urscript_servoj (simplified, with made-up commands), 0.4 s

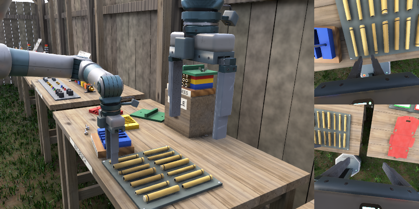R joints -21 133 26 117 126 -72 38, 482 -362 321, 0 0 -100, 0 -100 0, 128. L joints 80 27 -92 121 -102 89 -86, 472 68 48, 0 1 -100, 0 -100 -1, 33. Torso joints 710. Base. Camera 159 -754 495, 49 82 -28, 86 -51 2
right: servoj([-0.3632, 2.3220, 0.4460, 2.0340, 2.1995, -1.2556, 0.6683])
right: rq_move(0)
left: servoj([1.3905, 0.4718, -1.6118, 2.1076, -1.7753, 1.5555, -1.5029])
left: rq_move(188)
set_torso([0.710])
set_base([0.000, 0.000, 0.0000])

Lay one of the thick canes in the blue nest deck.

left: servoj([1.3754, 0.4766, -1.6178, 2.1007, -1.7961, 1.5417, -1.5041])
